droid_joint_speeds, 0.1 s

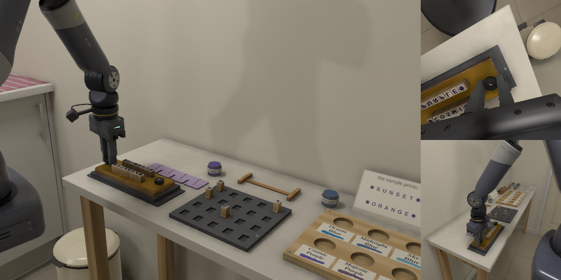R joints -18 43 104 -1 32 -160, 427 115 45, 0 -1 -100, 4 100 0, 23. Torso joints 547. Camera -95 -801 493, 66 66 -36, 71 -70 1

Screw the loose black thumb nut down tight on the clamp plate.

[0.02, 0.00, 0.01, 0.06, -0.02, 1.47, 0.88, 0.000]
